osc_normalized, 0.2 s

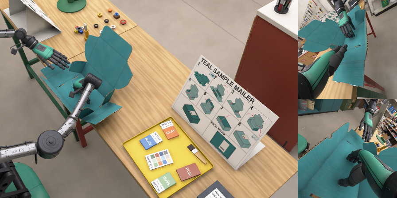R 605 -30 837, 0 1 -100, -9 100 1, 73, tips 16 3 125, 21 90 126, 4 91 125, -13 92 122, -28 93 108. L 571 236 845, 9 -14 -99, -51 84 -17, 30, tips 55 -104 74, 27 -143 97, 10 -155 100, -17 -145 97, -39 -121 88. Base. Camera 274 -984 2048, 38 48 -79, 79 -61 0

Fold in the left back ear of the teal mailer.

[0.000, 0.000, 0.000, 0.000, 0.000, 0.000, -0.20, 0.000, 0.000, 0.000, 0.000, 0.000, 0.000, 0.000, 0.000, 0.000, 0.000, 0.000, 0.000, 0.000, 0.000, 0.000, 0.016, -0.018, 0.196, 0.059, -0.036, -0.086, 0.38, 0.000, 0.000, 0.000, -0.002, -0.011, -0.007, -0.009, 0.004, 0.001, 0.000, 0.000, 0.000, 0.000, 0.000, 0.000, 0.001, 0.000, 0.001]
